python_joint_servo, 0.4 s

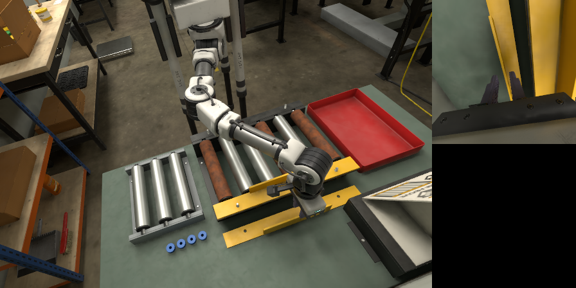R joints 25 94 -93 59 95 -89 -56, 898 56 92, 0 0 -100, -100 -1 0, 24. Torso joints 614. Base. Camera 1137 -170 768, -65 8 -76, 28 95 -15
arm.servo_j([0.435, 1.643, -1.631, 1.038, 1.667, -1.554, -0.978])
arm.gripper.move(0.024)
torso.move(0.614)
base.move(0.000, 0.000, 0.000)

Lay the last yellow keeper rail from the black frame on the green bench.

arm.servo_j([0.595, 1.755, -1.551, 1.355, 1.751, -1.628, -0.812])
